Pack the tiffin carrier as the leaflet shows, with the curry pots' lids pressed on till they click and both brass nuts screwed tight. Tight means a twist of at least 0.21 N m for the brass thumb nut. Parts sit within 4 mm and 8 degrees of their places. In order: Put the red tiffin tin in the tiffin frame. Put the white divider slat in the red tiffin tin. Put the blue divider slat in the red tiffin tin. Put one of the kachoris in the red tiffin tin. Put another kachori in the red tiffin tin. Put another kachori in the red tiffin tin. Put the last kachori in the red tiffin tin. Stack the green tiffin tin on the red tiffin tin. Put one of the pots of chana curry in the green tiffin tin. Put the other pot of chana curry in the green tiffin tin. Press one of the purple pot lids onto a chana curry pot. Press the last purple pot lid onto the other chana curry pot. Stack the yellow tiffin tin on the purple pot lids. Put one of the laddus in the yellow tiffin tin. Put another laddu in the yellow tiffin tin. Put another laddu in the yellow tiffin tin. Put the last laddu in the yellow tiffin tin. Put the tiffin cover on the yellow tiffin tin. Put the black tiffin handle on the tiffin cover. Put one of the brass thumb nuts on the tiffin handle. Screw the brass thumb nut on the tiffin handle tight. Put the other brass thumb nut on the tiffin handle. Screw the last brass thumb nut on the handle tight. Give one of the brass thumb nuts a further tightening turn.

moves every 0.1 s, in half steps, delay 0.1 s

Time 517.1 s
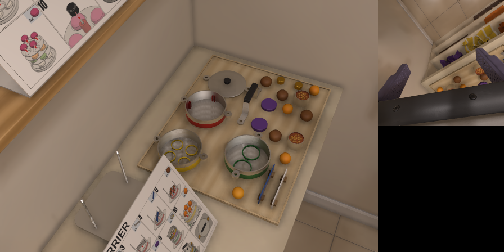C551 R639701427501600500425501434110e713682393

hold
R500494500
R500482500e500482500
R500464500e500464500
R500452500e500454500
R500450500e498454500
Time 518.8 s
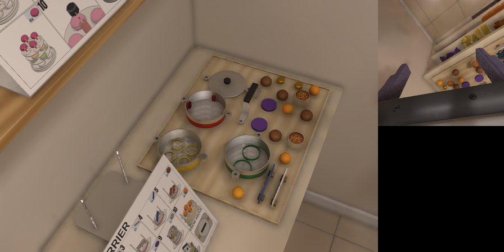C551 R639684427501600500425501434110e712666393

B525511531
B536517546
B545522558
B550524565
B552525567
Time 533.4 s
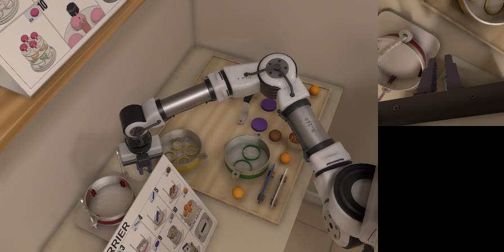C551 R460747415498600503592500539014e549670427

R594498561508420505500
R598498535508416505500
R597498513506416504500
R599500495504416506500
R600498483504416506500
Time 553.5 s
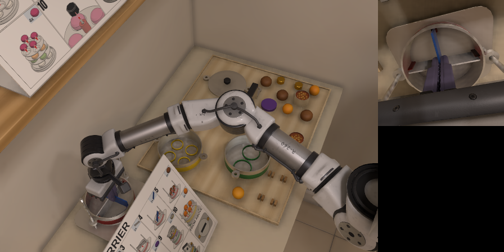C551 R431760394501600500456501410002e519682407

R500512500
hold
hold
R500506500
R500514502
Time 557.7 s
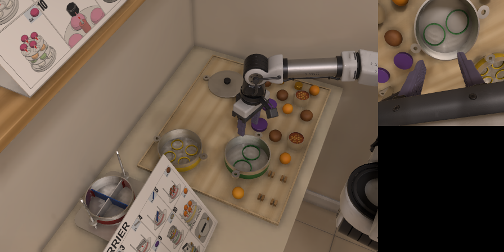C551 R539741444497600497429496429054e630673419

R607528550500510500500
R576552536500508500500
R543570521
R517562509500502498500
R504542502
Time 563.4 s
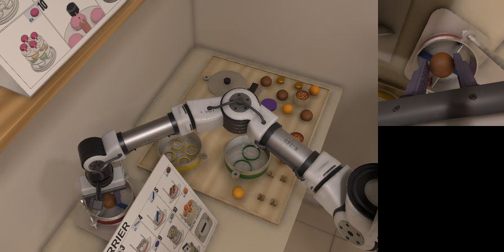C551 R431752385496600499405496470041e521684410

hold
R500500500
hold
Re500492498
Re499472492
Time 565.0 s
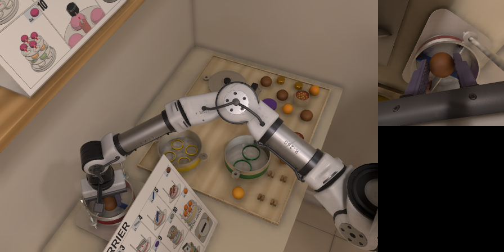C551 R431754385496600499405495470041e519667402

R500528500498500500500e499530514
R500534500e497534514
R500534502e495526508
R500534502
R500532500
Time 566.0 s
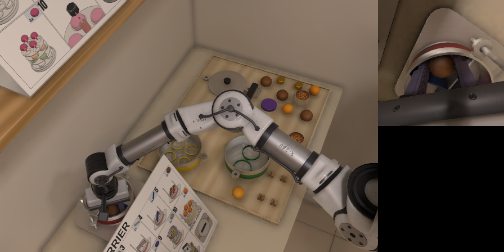C551 R431767385495600498405495470041e517676404

hold
R500502500500500500514
R500500500500500500504
hold
R500490500
R500476500
R500448500
R504424502
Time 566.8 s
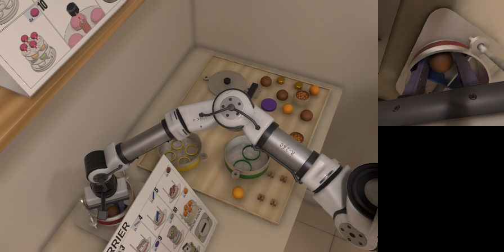C551 R431761385496600498405495469045e518674404

R517408517500506500500e531460516
R533410537500514498500e547472536
R559446565500522498500e566490557
R580484586500530500500e587500571
R591502595500536500500e597506571
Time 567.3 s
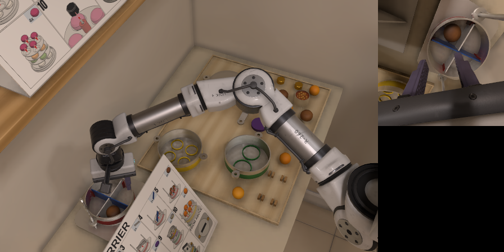C551 R443744398495600499401495485045e534668415

R591502597500536500500e598510563
R591502597500534498500e595502549
R591504595500534498500e593498539
R591502593500536500500e595510537
R593502593500536500500e596512531
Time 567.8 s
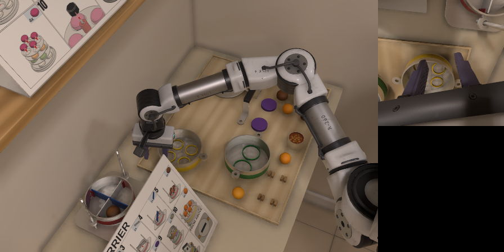C551 R468745424495600501402495518045e560669428

R595504593500534498500
R596502589500534498500
R598502588500534500500
R600502586500536500500
R602502584500536500500
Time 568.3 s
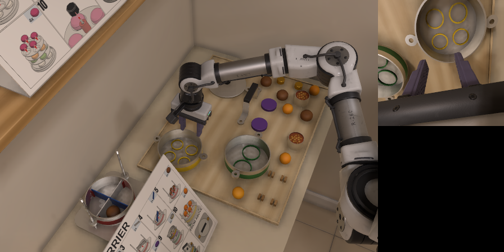C551 R495745448496600503413495549045e585668431

R604502582500534500500e584518500
R606502580500534498500e585522496
R606502578500536498500
R607502576500536500500
R609502574500534500500
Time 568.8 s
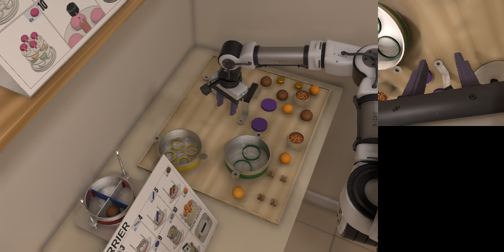C551 R523746470497600504434495575045e606671429

R611502572500534498500
R611502570500536498500
R611502570500536500500
R611502570500534500500
R611502570500534500500
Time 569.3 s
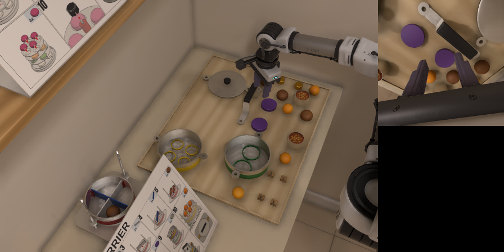C551 R554746489498600504462496592045e620673425

R607506568502532498500
R582528550502526498500
R550550532500516500500
R523552516500508500500
R506538504
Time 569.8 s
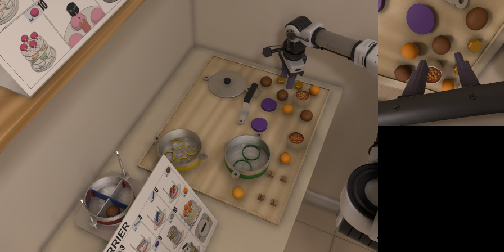C551 R572755501499600504481496598045e624679424

R500518500
hold
R498502500
hold
R500500500
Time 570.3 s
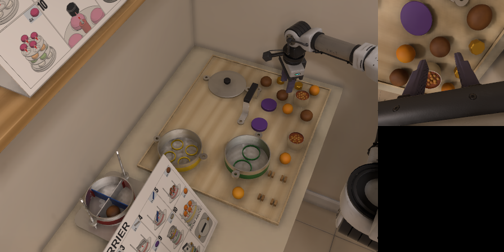C551 R572757501500600505481495598045e624680425

hold
R500510500500500500509
R498528502
R498542504500498500500
R500544502
R500540500
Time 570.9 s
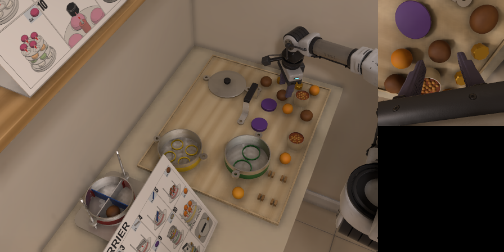C551 R572765501500600505480495598054e623684426

R500528500
R500516500
hold
hold
hold
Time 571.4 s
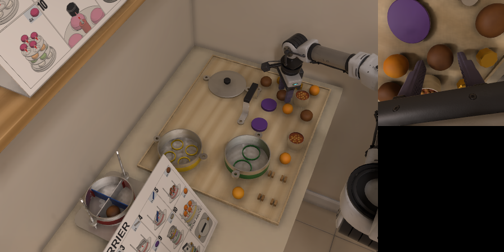C551 R572769501500600505480495598054e623687426

R500500500500500500484
hold
hold
hold
R500500500500500500495
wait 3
R498480500
R496456498
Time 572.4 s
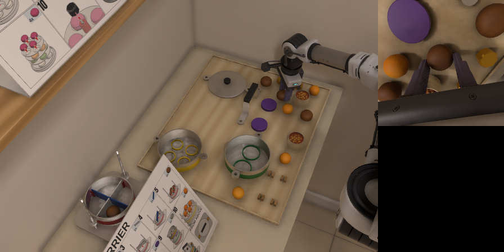C551 R572769501500600505480495598040e623686426

R485430485
R468418468
R440436441500498500500
R418464418
R407484407500496500500
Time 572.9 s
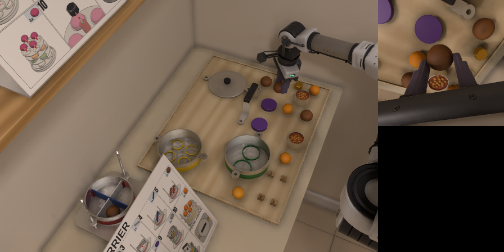C551 R562752492500600506480494598040e623674423

R405490407498496500500
R407490407498496500500
R405492405e471496512
R403492406500496500500e463504517
R402492410498496500500
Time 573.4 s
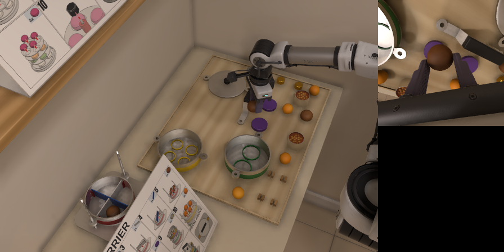C551 R537749466500600506477494597040e616670425

R400490412
R396490414500496500500
R396490416e426514523
R394490420500496502500e418528524
R394492422e406518517
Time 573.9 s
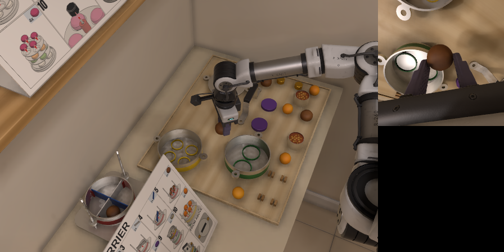C551 R509746443500600506474494596040e596671431

R391492424498496500500e395502506
R389490428e388500498
R387490429500496500500e386504491
R385492431
R385492433500496502500
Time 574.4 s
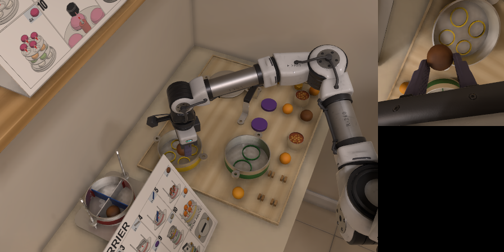C551 R479744423500600505470495595040e565672430

R385490435
R385492435500496502500
R385498435
R392510438
R421536456502498502500
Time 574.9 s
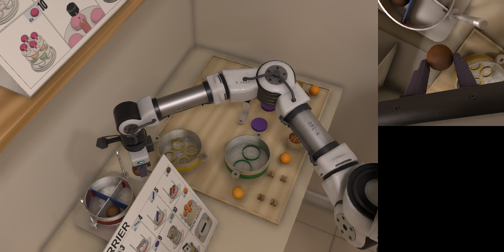C551 R447743405499600504468496595040e534676418

R454560476
R481558493500498502500
R496542498
R500520500
hold
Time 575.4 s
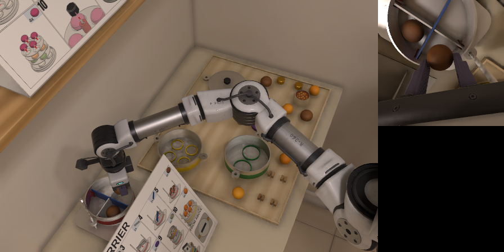C551 R438755400499600505467495594040e528683415

hold
hold
R500518500
R500534500
R500542500
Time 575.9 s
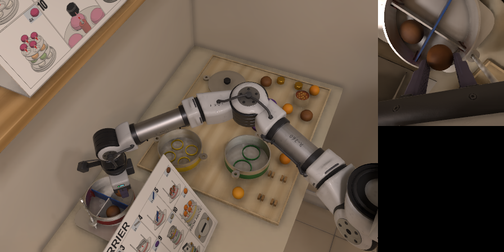C551 R439759400499600505467495594040e527685415

R500540500
R500536498
R500526500
R500514500
hold
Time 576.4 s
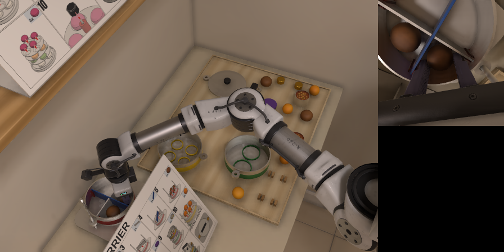C551 R439767400499600505467495594040e527689415

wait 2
R500500500500500498514
R500500500500500498504
R500500500500500500500
hold
R500494500
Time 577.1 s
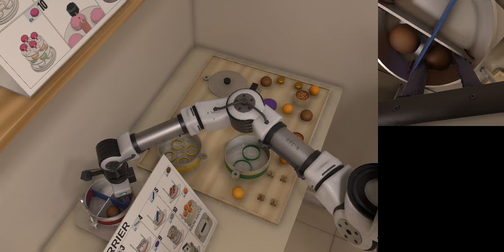C551 R439767400499600505467495594044e526689415

R500484500
R500464500
R500436500
R508410505
R523390512
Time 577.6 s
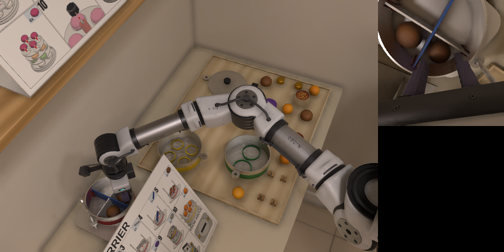C551 R439756400499600505467495594044e528682416

R548394524500502500500
R577416540
R600450554500504500500
R614482559
R618502561498504498500
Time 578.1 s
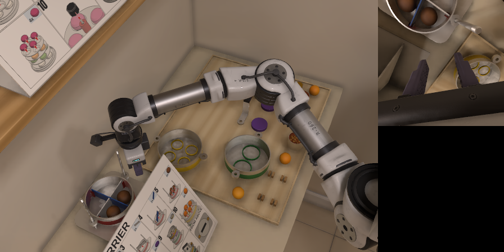C551 R457735410498600506469494595044e551669425

R618510561
R620512561500504498500
R620512561
R620512561500504500500
R618514561
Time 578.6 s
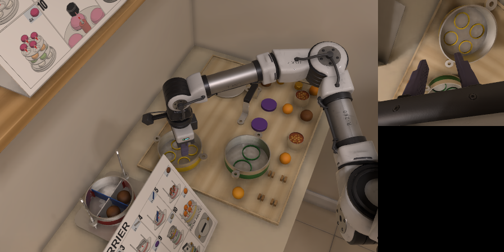C551 R489737426499600506471494596044e584667431

R618514561498504498500
R618512559498504498500
R618512559500504498500
R618512561
R618512561500504500500
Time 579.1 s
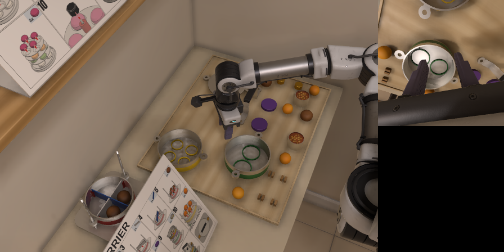C551 R521740442499600505475495597044e614669426

R618512559500504500500
R618510559
R616510561500504498500
R616512561
R618512561500504500500
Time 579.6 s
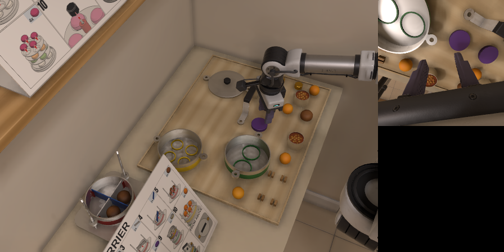C551 R553743458500600505478495597044e636673415

R618512561500504500500
R618512561
R600524552502504498500
R572544535
R539552521
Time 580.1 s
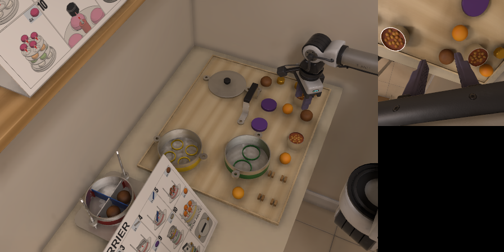C551 R583749473500600505481495598044e647678407

R515546509500500500500
R504530502
hold
hold
R498500500
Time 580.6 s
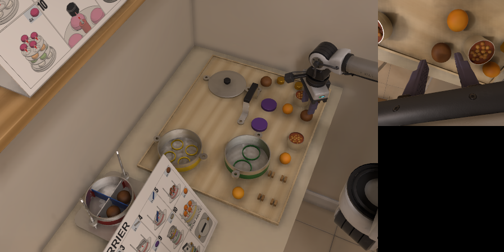C551 R586757475500600505481495598044e648682407

hold
hold
R500518500500500500509
R500538502
R500548502
R500544502
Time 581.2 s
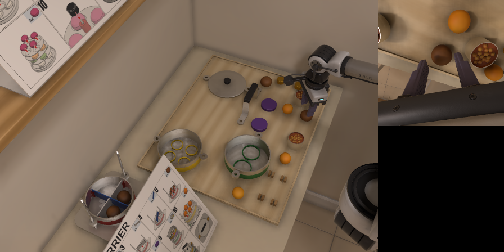C551 R586762475500600505481495598045e648685408

R500534500
R498522500
R500512500
R500504500
hold
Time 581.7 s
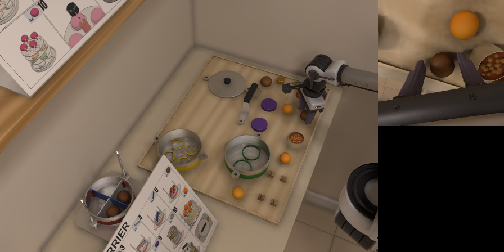C551 R586769475500600505481495598053e647688409

hold
R500500500500500500484
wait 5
R500500500500500500496
hold
hold
R500478500
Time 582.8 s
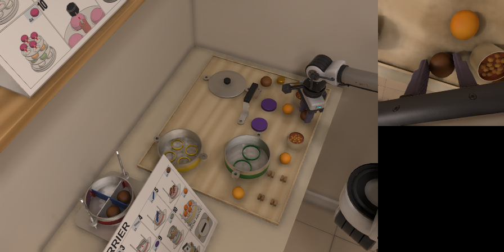C551 R586769475500600505481495598040e647688409

R494456498
R469438486500508500500
R436434473500518500500
R407446461500524500500
R389460454500528500500
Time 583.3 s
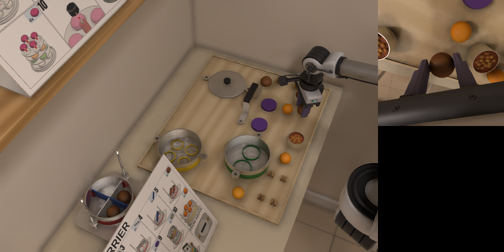C551 R576756471500600506490494599040e643679411

R381466449498530500500
R381466449498530500500
R381466449500530500500
R381466449500532500500
R381466449500532502500
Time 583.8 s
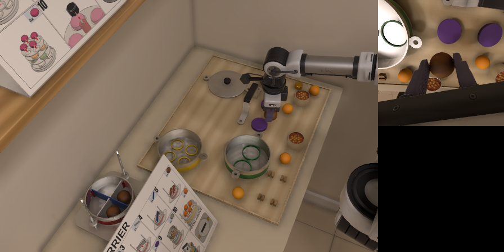C551 R545746458502600506517494598040e624671422

R381466451500530502500
R381466451500530500500e403494533
R381466449500530500500e401512533
R381468449500532500500e396506524
R381466451500532500500
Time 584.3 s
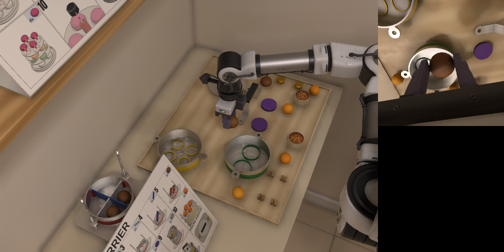C551 R512737444503600505545494589040e597669430

R381466449500530500500
R381466449502530502500
R381466449502530502500e386508493
R381466451500530502500e382520489
R381468451500530500500
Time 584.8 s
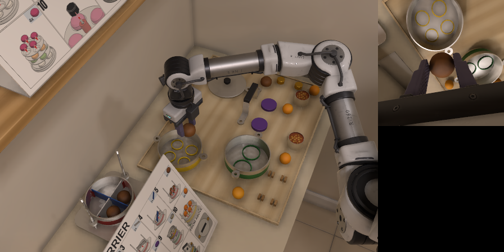C551 R480728431504600504569494572040e565669429

R381468449500530500500
R382466447502530502500
R381468449502532502500
R379476451500532500500
R381494451500530500500
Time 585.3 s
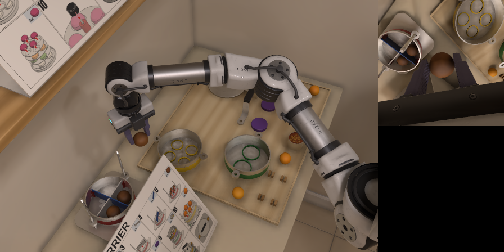C551 R448719417506600503587494549040e532668414

R393532456502526502500
R410572463502522502500
R442606478502516502500
R471622492
R490614501
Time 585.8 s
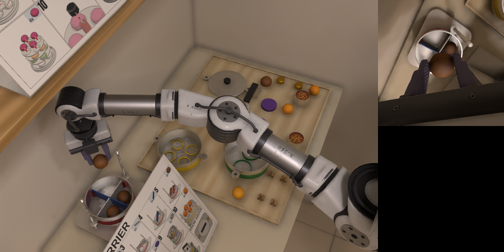C551 R425735407506600502595494530040e512682399

R498596502500500500500
R502568500
R502542500
R502520502
hold
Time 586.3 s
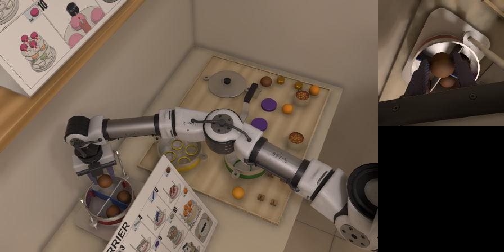C551 R424755407506600502595494530040e511690400

hold
hold
hold
Re498486496
R498500500e495472488
Re495470486
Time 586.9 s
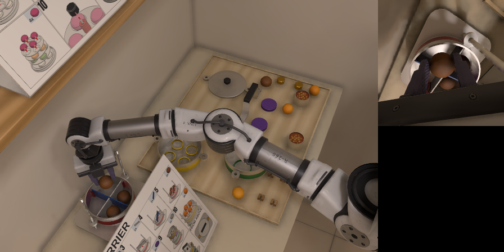C551 R424755407506600502595494530040e511687399

Re497472488
Re497474488
hold
hold
hold
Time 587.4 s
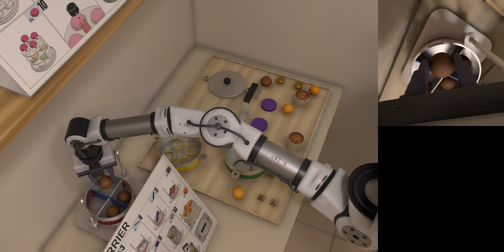C551 R424755407506600502595494530040e510682396

R500516500500500502500
R500534498e498506500
R502542500e496510498
R500540500e496518500
R500534500
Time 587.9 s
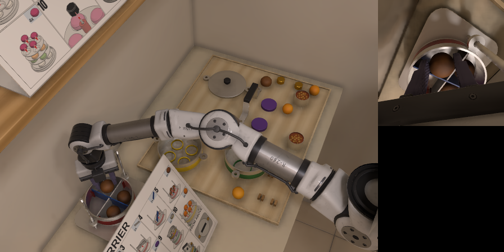C551 R424763407505600502595495530040e510685396

R500526500
R500514500
R500504500
R500500500
hold
R500500500500500500514
R500500500500500500504
hold
